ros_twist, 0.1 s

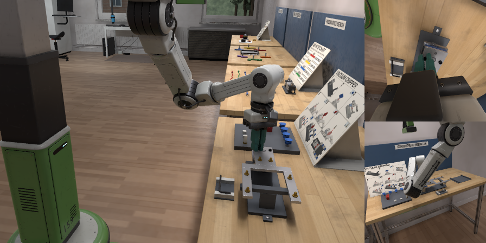R 665 48 91, 0 0 -100, 88 47 0, 8. Base. Camera 583 -906 528, -16 92 -36, 98 18 2

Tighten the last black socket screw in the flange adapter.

twist: {linear: {x: 0.000, y: 0.000, z: 0.000}, angular: {x: -0.02, y: 0.02, z: -2.16}}
gripper: {position: 0.000}
cmd_vel: {linear: {x: 0.000, y: 0.000}, angular: {z: 0.00}}
